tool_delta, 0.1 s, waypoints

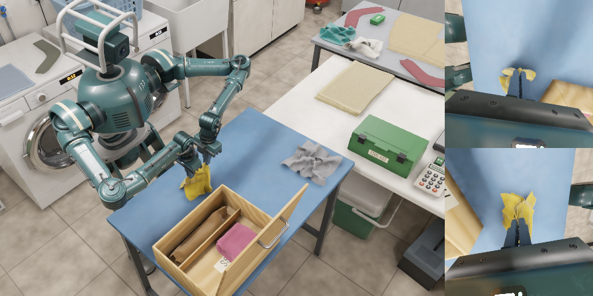R -169 1174 1003, 2 99 11, -73 -6 68, 4. L -107 1174 1073, -10 99 -4, 75 5 -66, 2. Base. Camera 2084, -3 72 70, 100 4 0

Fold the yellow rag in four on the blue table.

R498500501500500500501 L502501500500500500503 B500499500
